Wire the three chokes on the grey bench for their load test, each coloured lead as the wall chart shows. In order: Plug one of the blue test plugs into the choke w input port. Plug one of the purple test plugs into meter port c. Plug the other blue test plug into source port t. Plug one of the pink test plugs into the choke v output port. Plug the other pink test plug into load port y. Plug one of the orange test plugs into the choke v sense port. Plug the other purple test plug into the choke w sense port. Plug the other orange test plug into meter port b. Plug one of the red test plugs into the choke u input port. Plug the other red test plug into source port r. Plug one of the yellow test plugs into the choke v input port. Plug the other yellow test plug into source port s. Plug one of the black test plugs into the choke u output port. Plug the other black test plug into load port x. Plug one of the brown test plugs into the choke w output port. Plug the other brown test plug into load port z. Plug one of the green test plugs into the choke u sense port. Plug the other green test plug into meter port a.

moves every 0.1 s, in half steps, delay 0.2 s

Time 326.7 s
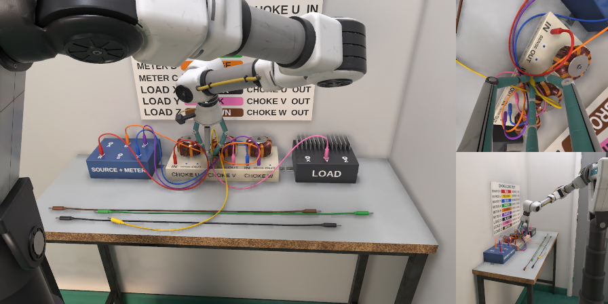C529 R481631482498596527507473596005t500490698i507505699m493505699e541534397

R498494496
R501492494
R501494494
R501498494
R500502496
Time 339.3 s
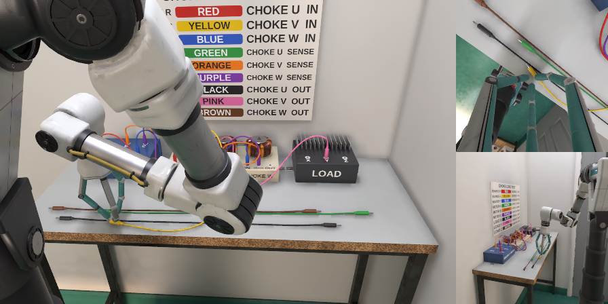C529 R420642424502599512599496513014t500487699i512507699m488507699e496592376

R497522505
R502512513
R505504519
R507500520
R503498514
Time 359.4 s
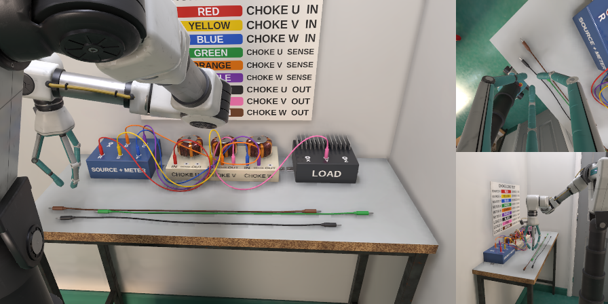C529 R392624433494600498597507525026t500481700i517510700m484510700e485567418

R492552482498530511500e495588399
R497532486501518505500e496554432
hold
hold
hold
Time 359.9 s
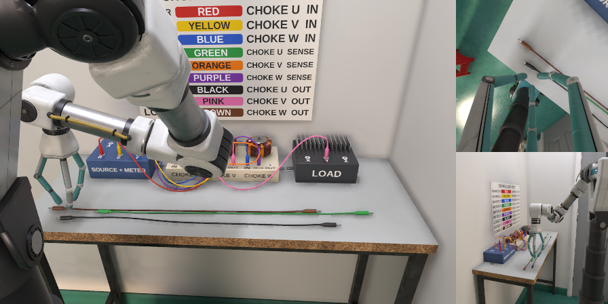C529 R391634430486599499599514505026t500481700i517510700m484510700e484582402

R497498498500500500500
Rt500490500i497498500m503498500
hold
hold
hold
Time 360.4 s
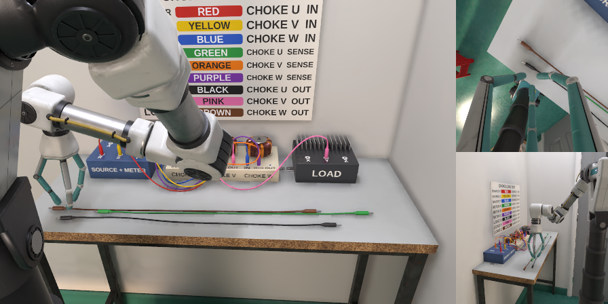C529 R390634430486599499599514505027t500475700i515509700m485509700e484583401

R499498497
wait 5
R486520503500500496500
R475542511502500489500
R467560513501500487500
R470560512503500488500
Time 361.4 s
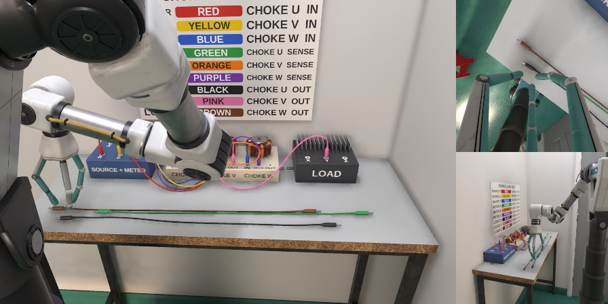C529 R390636430487599499599513505028t500471700i514508700m486508700e484583401

R482550508
R492534502
R498522499500500500500
R499512497
hold
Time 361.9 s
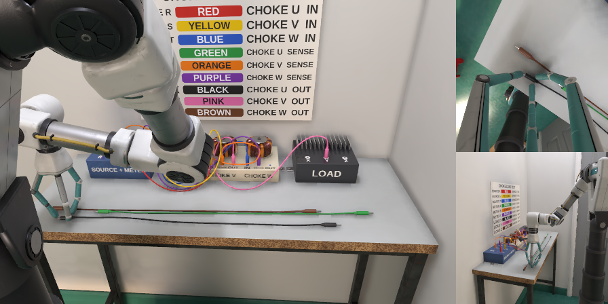C529 R386647433494600500600506505028t500471700i514508700m486508700e475585401

hold
Rt500501500
hold
hold
Ri496498500m504498500
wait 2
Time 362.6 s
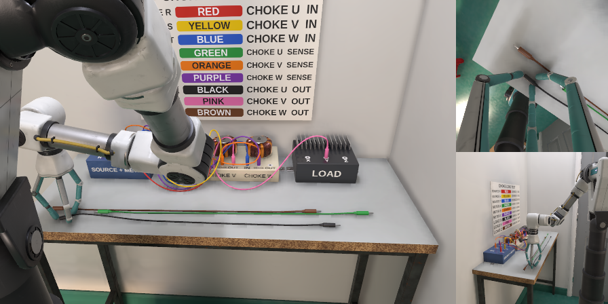C529 R386648433494600499600506505028t500471700i514508700m486508700e475585401

hold
Rm501499500
Rm502498500
Rm503497499
hold
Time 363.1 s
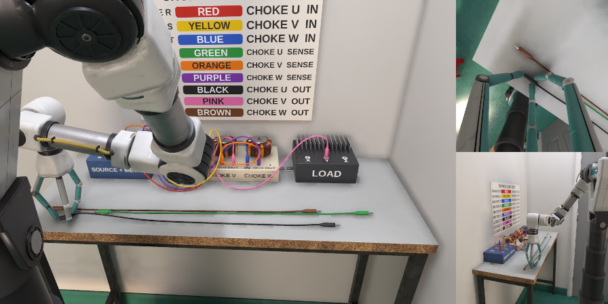C529 R386648433494600499600506505023t500471700i510506700m490506700e475585401

Ri499499500m504498498
Ri498499499
Ri497498499m503499498
Rt500501499i496498498m502500498
Ri495498498m501501499
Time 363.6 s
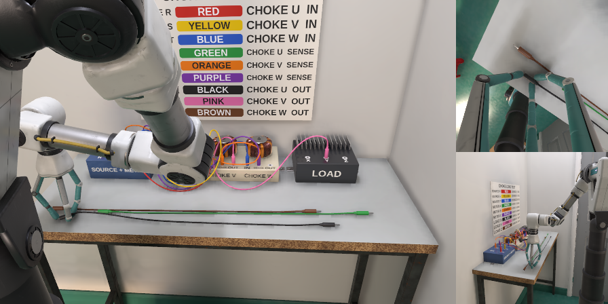C529 R386648433494600499600506505021t500471700i510506700m492505699e475585401

Rm500502500
R499498497500500507500
R503498499500500516500e527516470
R505496499499500525500t500499501i501500501m501500501e538526448
R508498498500500528500i502501502m501499502e539532435
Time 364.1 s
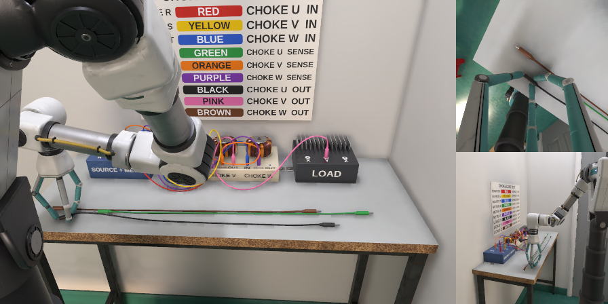C529 R386648433492600499600508505021t500472699i508505699m490506699e476585401

R507496500499500530500t500500501i503501502m502498502e536530431
R507498500499500530500i501500500m502499500e532528431
R507498500499500530500i499500499
R508500498500500528500m500500499
R507498500501500526500
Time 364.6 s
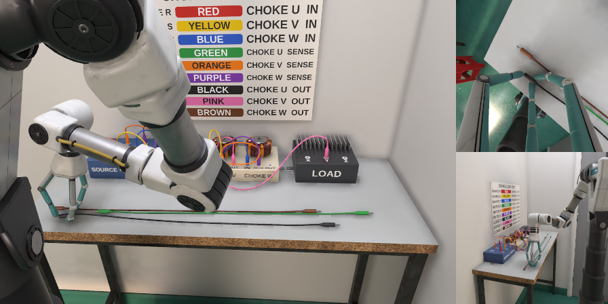C529 R386647433468595498595532505022t500471700i511506700m491505700e485592385

R505500499499500518500i498499499m499501499
hold
Ri499500500
Rm501500500
hold
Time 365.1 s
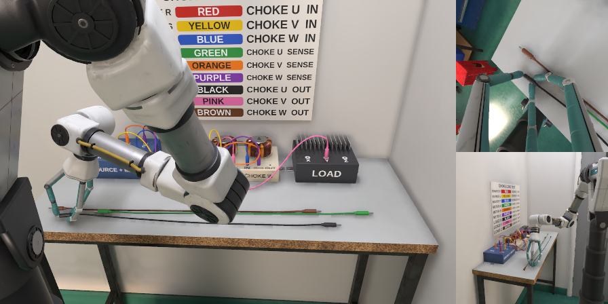C529 R386647433457590497590543505022t500471700i509505699m490506699e490592381

R499498497501500503500
R499498497501500510500
R504500498500500519500
R505500499499500525500
R508500498497500528500
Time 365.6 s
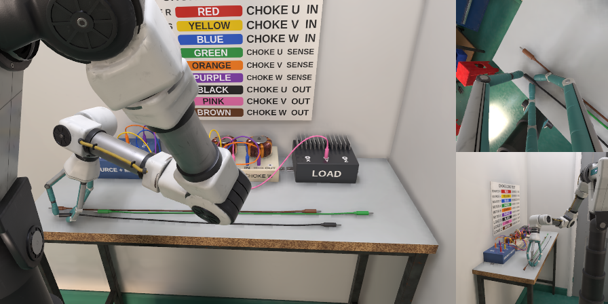C529 R386647433454589498589546505022t500471700i510506700m490506700e491592380

R505500499499500530500
R505502499499500530500
R505502499499502530500
R505502499499502530500
R507502497499500530500
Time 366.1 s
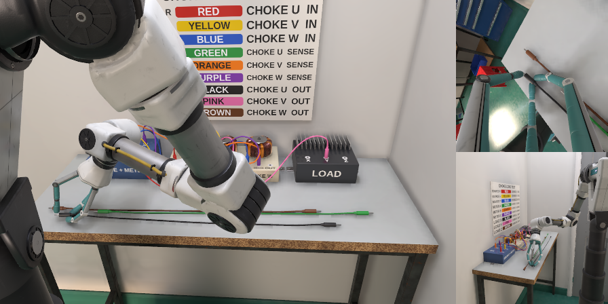C529 R387647433434575496575566504022t500471700i510506700m490506700e500591372

R504500500499500525500
hold
hold
hold
R498498496
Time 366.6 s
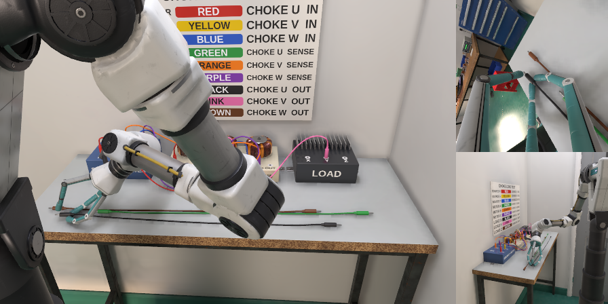C529 R387647433424564496564576503022t500471700i510506700m490506700e504590369

hold
Rt500513500i498498500m502498500
hold
Rt500513500i497498500m502499500
Ri496498499m504499499
Rt500504499i495498498m505499499
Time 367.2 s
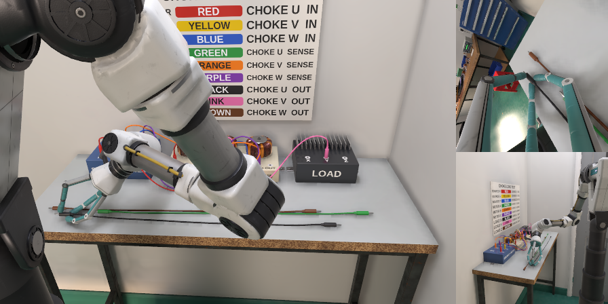C529 R387647433424564496564576503013t500482700i509505700m491505700e504590369

Rt500505498i494497497m507498498
Rt500505498i493496497m508497498
Rt500505498i493496496m508497497
Ri492495496m508496496
hold
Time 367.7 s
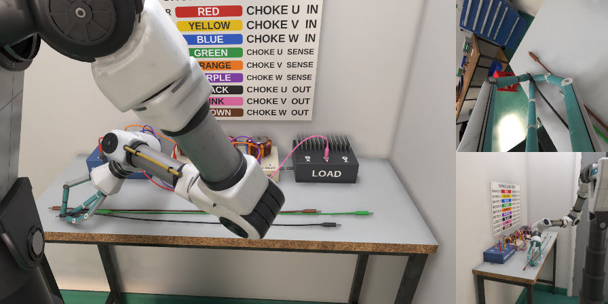C529 R387647433424564496564576503009t500487699i508505700m492505700e504590369

hold
hold
hold
R499494497t500502499i498499499m503498499
R499492497t500506498i492495497m508495497
R498492499t500511496i486492494m514492494
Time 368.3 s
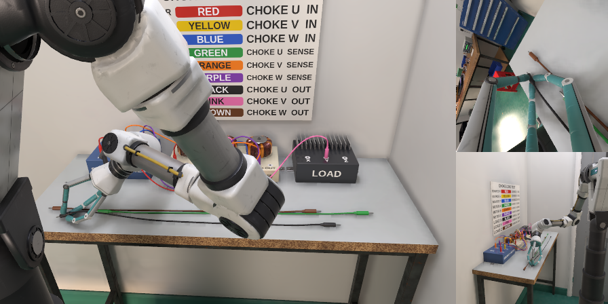C529 R387647433424564496564576503008t500487699i508504699m493505699e504590369

R497492498t500512496i484491493m515491493
hold
hold
Rm515492494
hold
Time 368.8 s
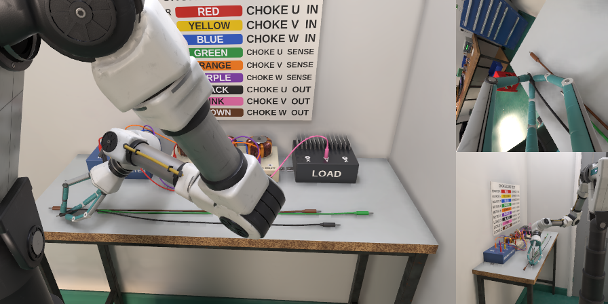C529 R387645433424564496564576503006t500488698i507504699m493504699e505590369

hold
R499482497
R501464498
R510446503500494496500
R517438510502488489500
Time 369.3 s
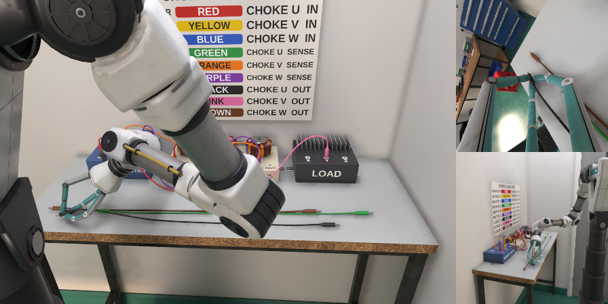C529 R387644433424564496564576503006t500488698i507505699m493504699e505590369

R533434519503480483500
R545432527503472476500
R553432529505466473500
R556434531506464471500
R559440530507464472500
